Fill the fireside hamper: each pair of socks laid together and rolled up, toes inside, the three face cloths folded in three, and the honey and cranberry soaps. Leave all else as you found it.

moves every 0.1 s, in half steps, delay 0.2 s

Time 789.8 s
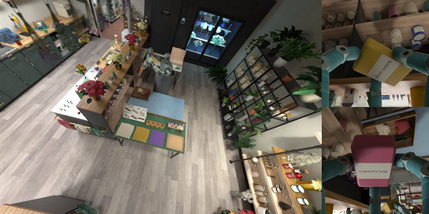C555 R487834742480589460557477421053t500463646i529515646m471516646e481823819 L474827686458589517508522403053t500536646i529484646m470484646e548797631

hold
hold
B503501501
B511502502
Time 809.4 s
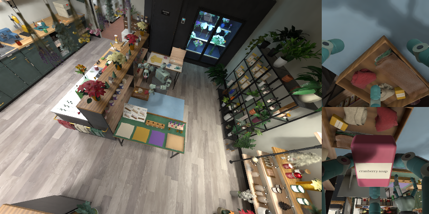C555 R489882683500589455587478457053t500463646i529515646m471516646e448870752 L525913596500600500461500408099t500558647i550471647m450471646e592855607

B498501544
B499501531
B499501517
hold
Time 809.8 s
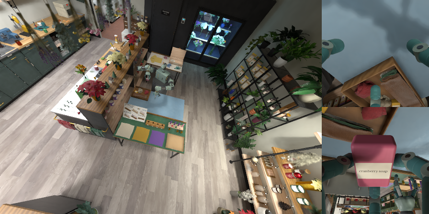C555 R499882670507589455593478470053t500463646i529515646m471516646e448870730 L548913590500600500475500403099t500558647i550471647m450471646e614855610

hold
hold
R482514495503492501500 B500500500
R465532487507484503500
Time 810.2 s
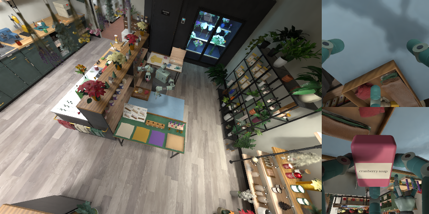C555 R500882669508589455593478472053t500463646i529515646m471516646e449870726 L551913589500600500477500403099t500558647i550471647m450471646e618855612

R449546481509480503500
R448546479509478506500
R449546481510480505500
R449546481510478505500
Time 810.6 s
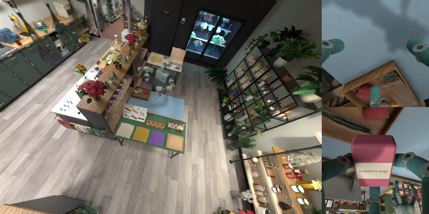C555 R494888666511591460596480480053t500463646i529515646m471516646e447874729 L551913589500600500477500403099t500558647i550471647m450471646e618855612

R449546481509480503500
R449546481508478505500
R449544481508480505500
R449546481508478505500
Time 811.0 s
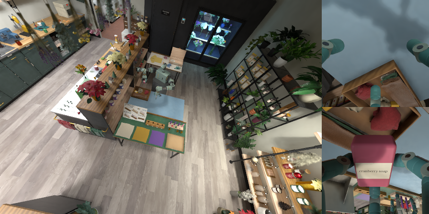C555 R484897662513594468598483492053t500463646i529515646m471516646e445878732 L551913589500600500477500403099t500558647i550471647m450471646e618855612

R451546480508480505500
R451546480509478506500
R451544480510480505500
R451544480510478505500
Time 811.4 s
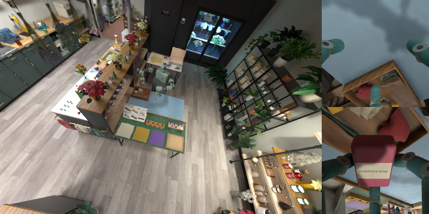C555 R475906659515596475599486504053t500463646i529515646m471516646e445881733 L551913589500600500477500403099t500558647i550471647m450471646e618855612

R451544480508480505500
R451546480508480505500
R454550485505482504500
R461554487502484503500
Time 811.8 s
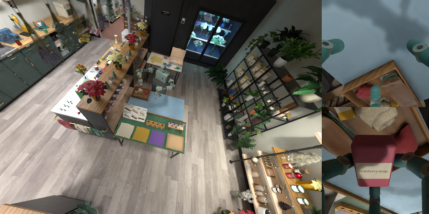C555 R465915655515597483598488517053t500463646i529515646m471516646e446881731 L551913589500600500477500403099t500558647i550471647m450471646e618855612

R465558490499486503500
R465560490500488500500
R465560490500488500500
R465558490500488500500
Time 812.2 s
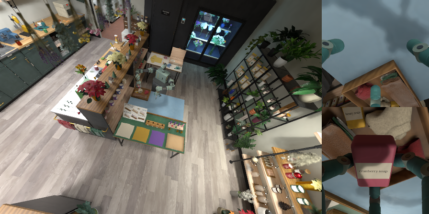C555 R457926652516598486596489527053t500463646i529515646m471516646e446885729 L551913589500600500477500403099t500558647i550471647m450471646e619855612

R465558490498486501500
R465558490498486501500
R465558490498486501500
R467554490500488500500
